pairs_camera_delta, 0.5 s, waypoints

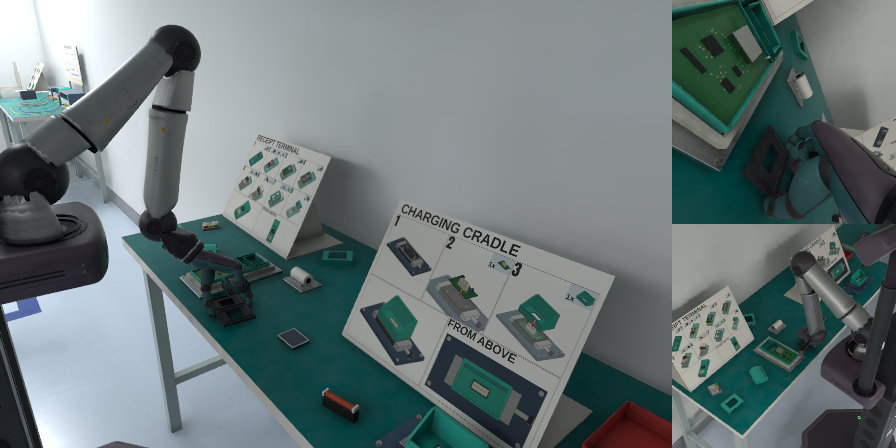R -234 181 1083, 24 97 -5, 87 -19 46, 47, tips 13 4 124, 15 89 125, 6 44 74, -10 40 66, -21 39 60. Base. Camera 583, 0 -93 -37

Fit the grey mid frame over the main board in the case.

position x=+0 y=-28 z=-7 rotation rx=+4.5 ry=-7.9 rz=-2.7 grip=-17 thumb thumb_x=+3 thumb_y=+12 thumb_z=+0 index index_x=+1 index_y=-12 index_z=+0 middle middle_x=+0 middle_y=+0 middle_z=-6 ring ring_x=+0 ring_y=+0 ring_z=-5 little little_x=+1 little_y=+1 little_z=-5 | base forward=+0 left=+0 turn_left=+0.0
